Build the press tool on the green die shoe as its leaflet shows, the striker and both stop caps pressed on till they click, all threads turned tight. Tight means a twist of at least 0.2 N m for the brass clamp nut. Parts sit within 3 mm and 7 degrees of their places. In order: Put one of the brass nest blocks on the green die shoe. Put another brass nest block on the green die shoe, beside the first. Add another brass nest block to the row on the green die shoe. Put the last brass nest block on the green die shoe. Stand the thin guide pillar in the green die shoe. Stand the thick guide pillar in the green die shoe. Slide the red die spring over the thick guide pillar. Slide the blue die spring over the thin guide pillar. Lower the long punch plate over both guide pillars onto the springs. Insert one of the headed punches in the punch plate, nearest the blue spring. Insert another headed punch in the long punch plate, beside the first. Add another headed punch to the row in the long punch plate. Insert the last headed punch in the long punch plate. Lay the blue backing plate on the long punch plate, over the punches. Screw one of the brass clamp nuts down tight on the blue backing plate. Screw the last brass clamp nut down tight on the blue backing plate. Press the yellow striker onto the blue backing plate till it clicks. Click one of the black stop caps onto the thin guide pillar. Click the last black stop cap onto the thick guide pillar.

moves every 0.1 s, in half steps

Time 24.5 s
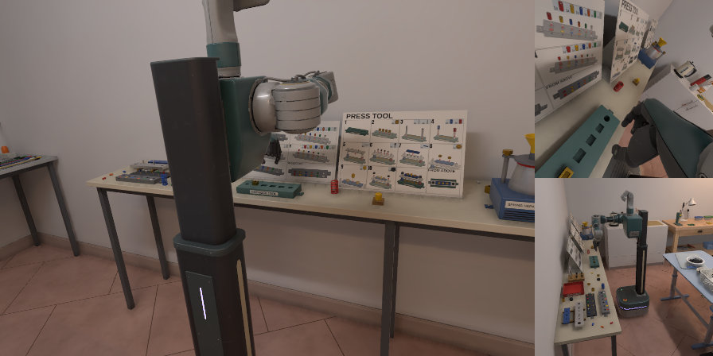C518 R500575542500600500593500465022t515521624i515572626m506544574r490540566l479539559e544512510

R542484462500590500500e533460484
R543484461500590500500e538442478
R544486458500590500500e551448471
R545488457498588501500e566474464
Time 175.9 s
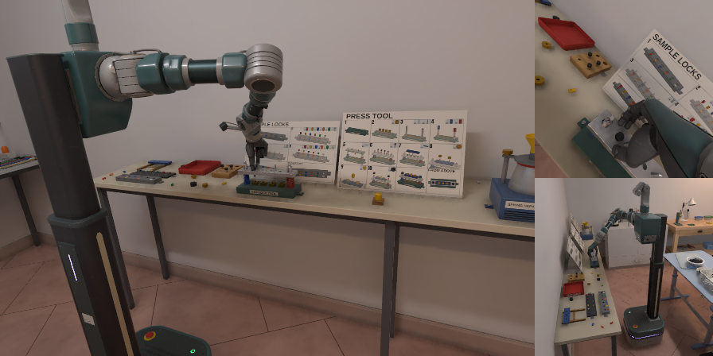C518 R482584559494600500518501598037t515520625i524571626m506574625r490541561l478540554e500495465

Rm499500500r500498503l500500503
Rt500501500m500497500r500498504l500500502
hold
R496496498r500500502
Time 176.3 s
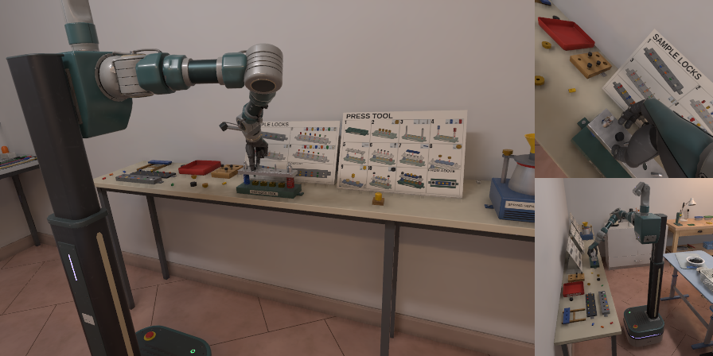C518 R482584559494600500518501598037t515521625i524573626m506573625r490539564l478540558e500495465

R496484498m500499500l501500501
R497466500r500501501
R489446516502496499500r500501501
R478432537502494499500l500499501
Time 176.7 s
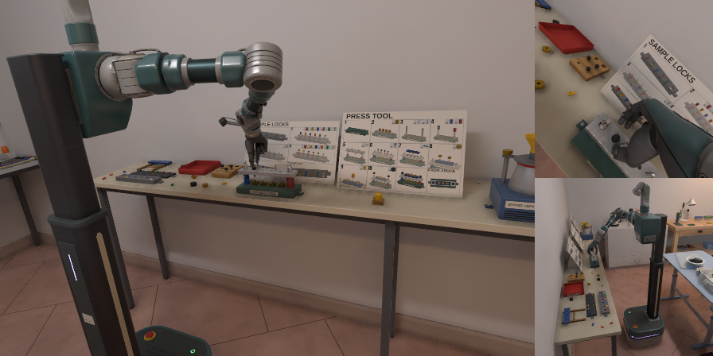C518 R482579559494600500518501598036t515521625i524573626m506572625r490540565l479540559e500494463

R461436571500490497500
R448450599500488497500
R439472616500486497500
R435488619500486497500
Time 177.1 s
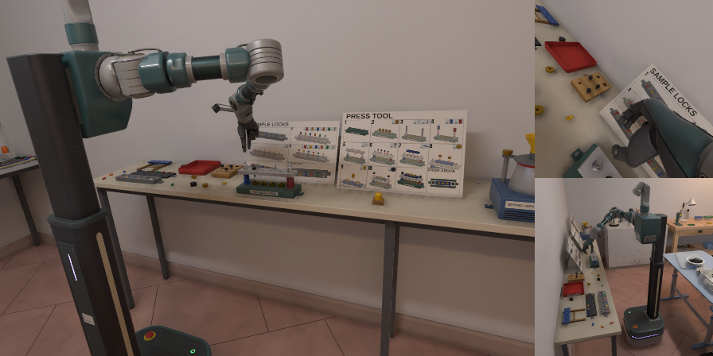C518 R473568578496600500509500600036t515521625i524573626m506572625r490540566l478539560e501490481

R435504619500486497500
R436514616502486496500
R439528614502486496500
R441542610502486496500
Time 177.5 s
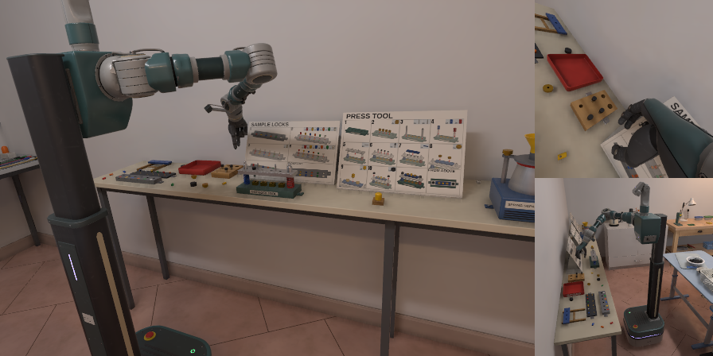C518 R461570601498600499499501600036t515521625i524573626m506572625r490540566l478539560e495491507

R448556596502488496500
R456566580503490498500
R471568553502494499500
R483566531
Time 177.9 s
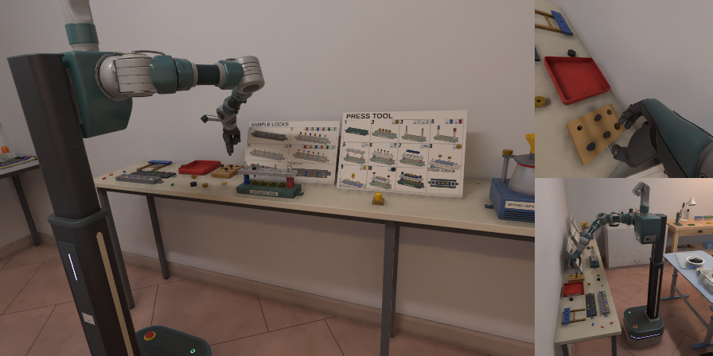C518 R452581618499600500492500600036t515521625i524573626m506572625r490540566l478539560e485499526

R493556511502498499500
R497540502
R500522497
hold
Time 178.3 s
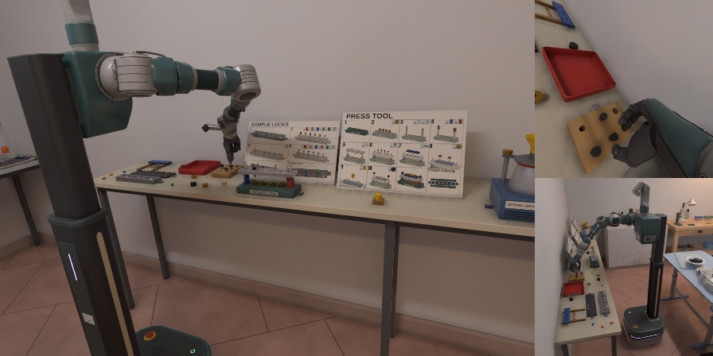C518 R451591620500600500491500600036t515521625i524573626m506572625r490540566l478539560e482504528

hold
R497498500
hold
R497500500t500504500i500494500m500496500
R497508500t500505500i500493500m500495500
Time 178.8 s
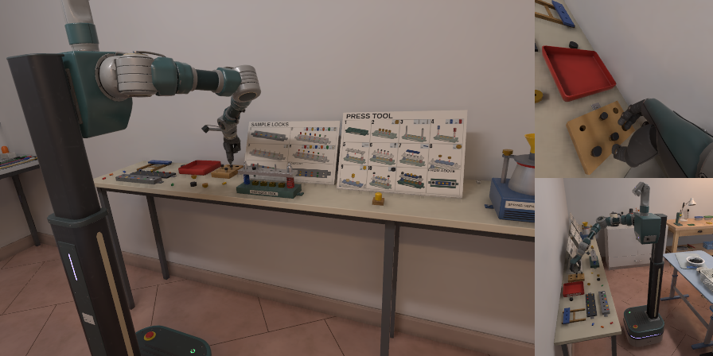C518 R451592620500600500491500600032t515523625i524570626m506570625r490540566l478539560e482505528

R498514501t500505500i500493499
R498522501t500505500i500493499m500495500
R498522501t500505500i500494500m500495500
R497520500t500505500m500495500
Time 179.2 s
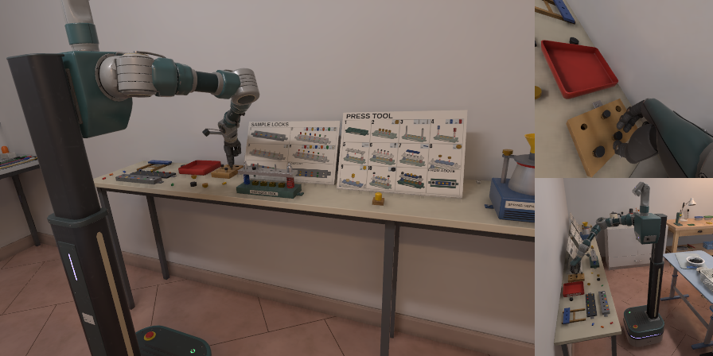C518 R452596621500600500491500600019t515529625i524561626m506564625r490540566l478539560e481507529

R497512500t500505500i500495500m500495500
R496506498t500505500i500494500m500495500
Rt500505500i500494500m500495500
Rt499500500i499499500m500495500
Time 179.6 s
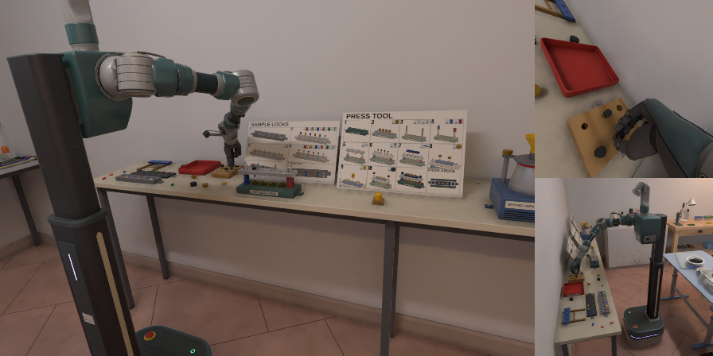C518 R451597621500600500491500600010t515533625i525557626m506559626r490540566l478539560e481508530

Rt500502499i499497499m500499500
Rt501508497i499495498m500498498r500500499l500500499
Rt501513496i499494498m500497498r500500497l501500497
hold
